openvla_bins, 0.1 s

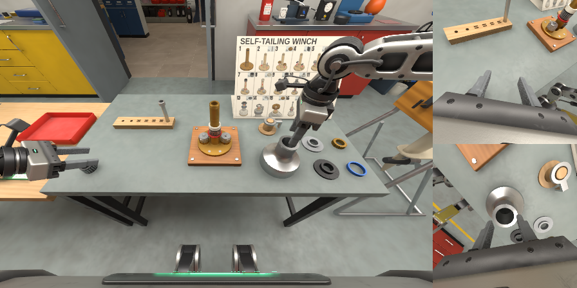R 234 -29 434, 0 64 77, 34 -72 60, 49. L -396 38 447, 48 -1 88, 76 49 -42, 58. Base. Head 0 50. Camera 470, 0 -64 -77

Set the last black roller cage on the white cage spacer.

128 128 128 128 128 128 114 110 133 127 128 128 128 135 128 128 128 128 128
